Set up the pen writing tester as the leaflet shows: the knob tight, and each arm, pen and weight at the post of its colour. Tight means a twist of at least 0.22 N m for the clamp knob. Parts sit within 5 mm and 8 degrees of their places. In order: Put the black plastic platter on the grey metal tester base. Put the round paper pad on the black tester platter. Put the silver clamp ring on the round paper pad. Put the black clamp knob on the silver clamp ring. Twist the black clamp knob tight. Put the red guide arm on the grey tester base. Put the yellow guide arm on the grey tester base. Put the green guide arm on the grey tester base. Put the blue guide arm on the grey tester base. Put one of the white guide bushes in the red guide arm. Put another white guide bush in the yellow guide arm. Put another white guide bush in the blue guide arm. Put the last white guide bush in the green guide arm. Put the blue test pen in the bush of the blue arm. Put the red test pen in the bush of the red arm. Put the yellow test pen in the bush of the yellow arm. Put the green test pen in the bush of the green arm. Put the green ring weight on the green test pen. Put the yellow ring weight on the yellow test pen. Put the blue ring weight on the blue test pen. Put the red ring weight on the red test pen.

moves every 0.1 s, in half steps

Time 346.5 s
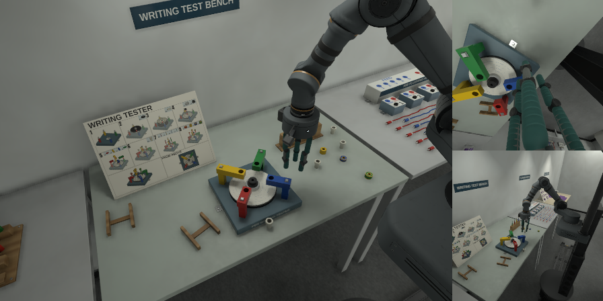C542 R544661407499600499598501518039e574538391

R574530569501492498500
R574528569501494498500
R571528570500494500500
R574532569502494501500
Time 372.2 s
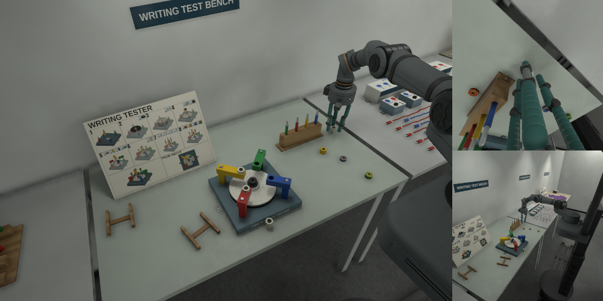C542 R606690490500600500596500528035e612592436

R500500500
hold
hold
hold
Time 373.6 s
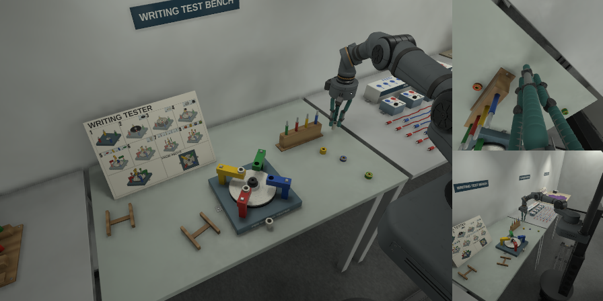C542 R606684490500600500596500528022e612583436

R485416482e501422485
R469438466
R451464445
R433482429
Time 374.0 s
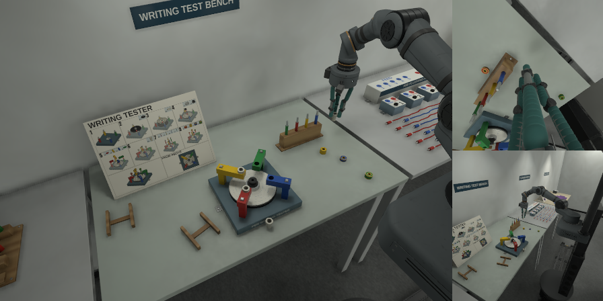C542 R600668483500600500596500528022e611566432

R424488419
R424486418
R426484418
R426484420
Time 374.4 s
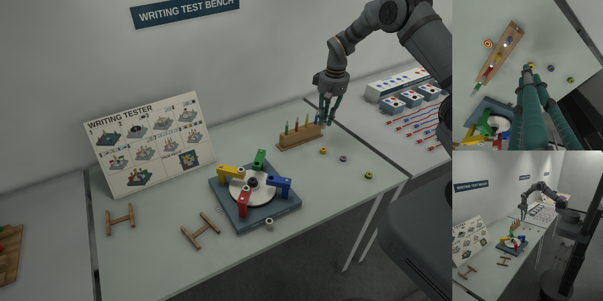C542 R584665466500600501596500528022e601553423

R424484419
R424484419
R424484419
R426484420
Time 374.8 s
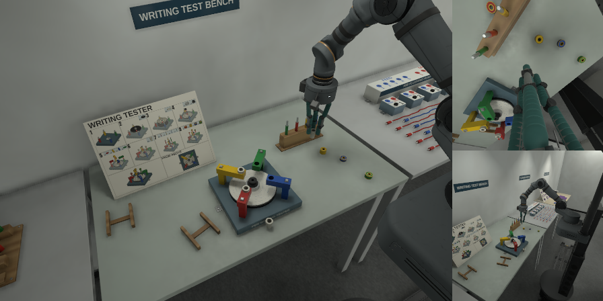C542 R568661449500600500596500528022e591545413

R426484420e457476452
R426484420e459482452
R426484420
R424484419
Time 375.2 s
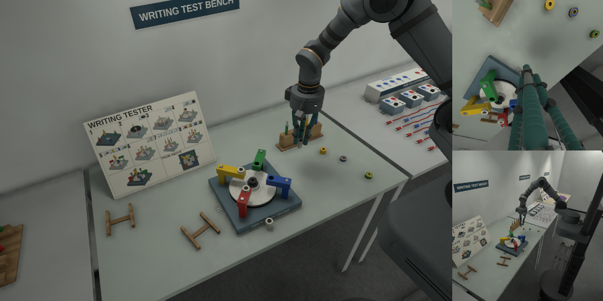C542 R552657431500600500596500528022e581540403

R423484421
R423484421500500500500
R426486420
R427490423
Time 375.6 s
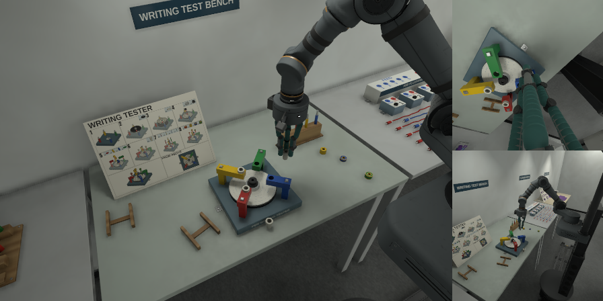C542 R536654413500600501596500528022e571537392

R436502432
R448516447
R468524468
R485524487
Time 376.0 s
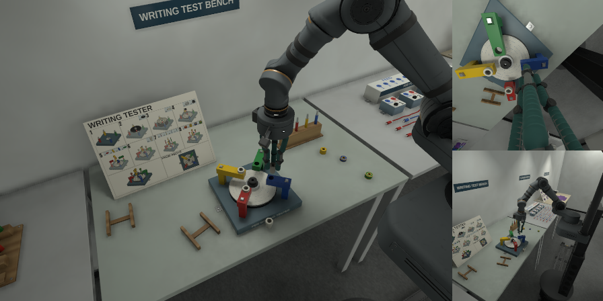C542 R525657401501600501596499528022e562539385

R497516497
R500508500
hold
hold
hold
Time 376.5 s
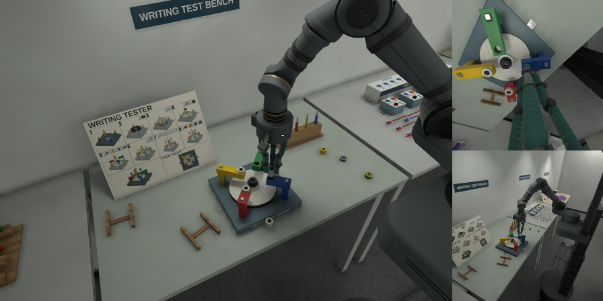C542 R525659401500600500596500528022e561540386

R501502503
R499508502499500497500
R499510502499500496500
R499512502
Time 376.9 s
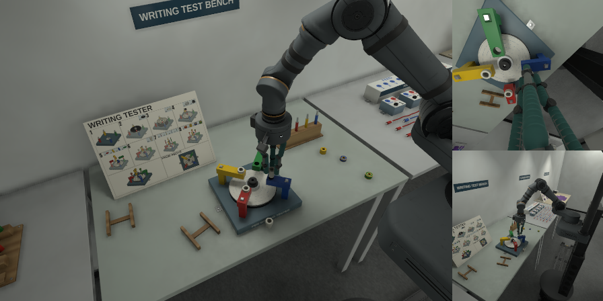C542 R525661401502600500596498528022e559541386

R499512502
R500512500
R500510500
R500510500
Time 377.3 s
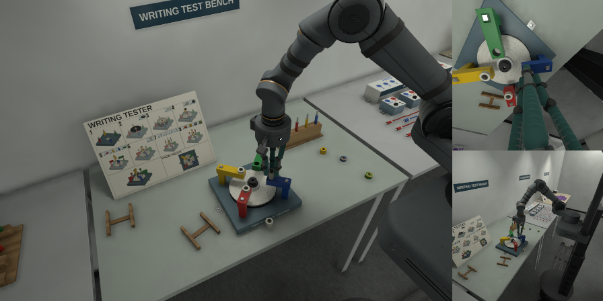C542 R525663401502600500596498528022e558543387

R500512500
R500500500
hold
hold
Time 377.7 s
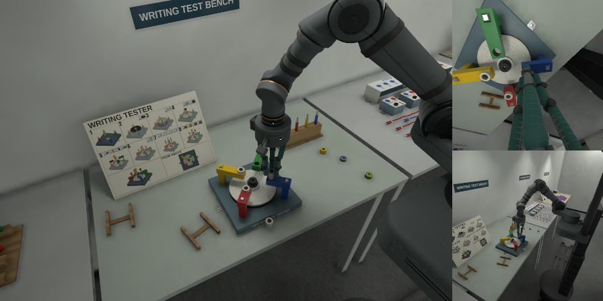C542 R525663401502600500596498528022e558543387

hold
hold
hold
hold
R498500499498500499500
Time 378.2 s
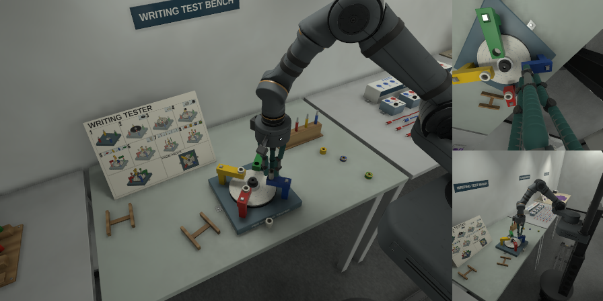C542 R525663401502600500596498528022e558543387

R498502499
hold
R500504500
R500508500
R500512500
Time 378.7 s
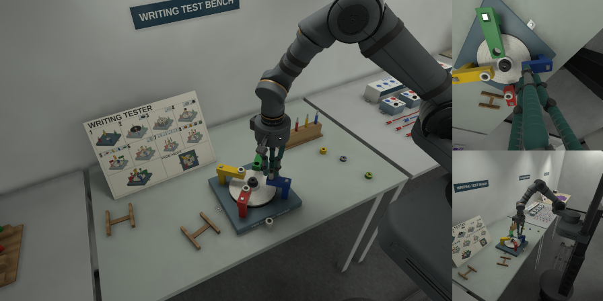C542 R525663401502600499596498528022e558543387

R500500500
hold
hold
hold
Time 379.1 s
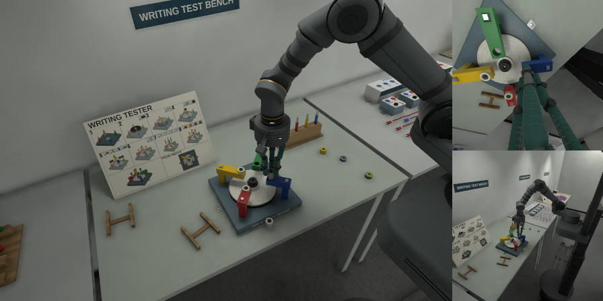C542 R525663401502600499596498528022e558543387

hold
hold
hold
R500500500
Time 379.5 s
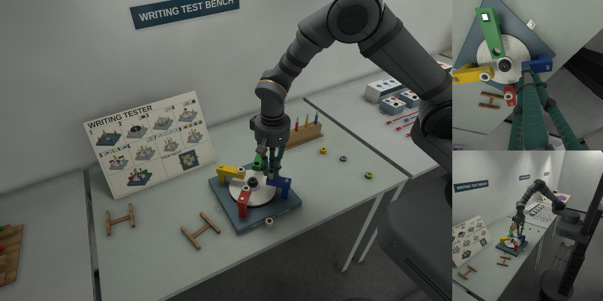C542 R525663401502600499596498528022e558543387

hold
R500502500
hold
R502506501
R502510501
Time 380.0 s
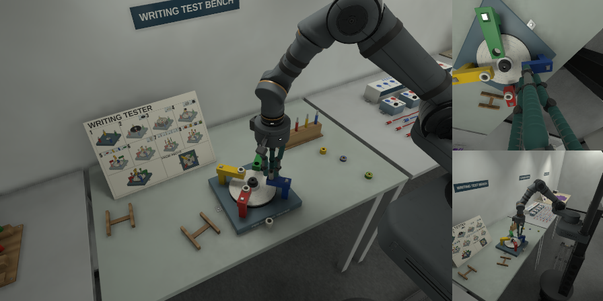C542 R525663401502600499596498528022e558543387

R500512500
R500512500
R500512500
R501512498
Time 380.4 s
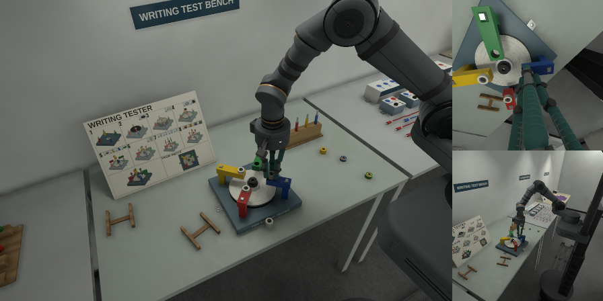C542 R525666401502600499596498528022e557545388

R500510500
R500510500
R500510500
hold
